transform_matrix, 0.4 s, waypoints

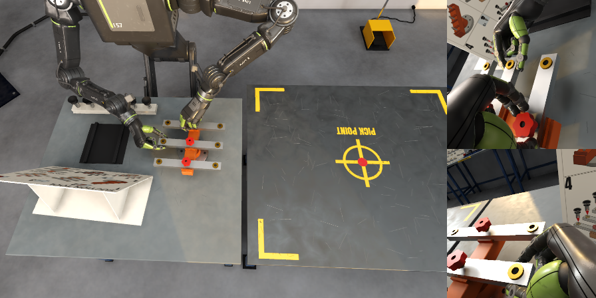R 431 107 81, 2 84 -54, 100 -3 -1, 13, tips 16 26 124, 17 65 125, 6 45 63, -10 43 56, -22 42 51. L 349 220 102, 1 0 -100, -63 77 0, 37, tips 15 -23 124, 23 -74 125, 6 -74 125, -10 -40 65, -21 -39 58. Base. Camera 897 385 965, -45 -4 -89, -5 100 -3
right matrix: 0.020 1.000 0.018 0.431 0.542 -0.026 0.840 0.107 0.840 -0.007 -0.542 0.081; gripper: 0.013; thumb: 0.016 0.026 0.124; index: 0.017 0.065 0.125; middle: 0.006 0.045 0.063; ring: -0.010 0.043 0.056; little: -0.022 0.042 0.051
left matrix: -0.774 -0.633 0.010 0.349 -0.633 0.774 0.002 0.220 -0.009 -0.005 -1.000 0.102; gripper: 0.037; thumb: 0.015 -0.023 0.124; index: 0.023 -0.074 0.125; middle: 0.006 -0.074 0.125; ring: -0.010 -0.040 0.065; little: -0.021 -0.039 0.058
base: 0.000 0.000 0.000

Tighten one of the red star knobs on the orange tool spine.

right matrix: 0.020 1.000 0.017 0.431 0.542 -0.025 0.840 0.107 0.840 -0.007 -0.542 0.081; gripper: 0.000; thumb: 0.020 0.060 0.110; index: 0.021 0.032 0.110; middle: 0.006 0.045 0.062; ring: -0.011 0.043 0.055; little: -0.021 0.041 0.052
left matrix: -0.757 -0.653 0.011 0.350 -0.653 0.757 0.006 0.220 -0.012 -0.002 -1.000 0.102; gripper: 0.038; thumb: 0.015 -0.022 0.124; index: 0.024 -0.072 0.125; middle: 0.006 -0.072 0.125; ring: -0.010 -0.040 0.066; little: -0.022 -0.039 0.060
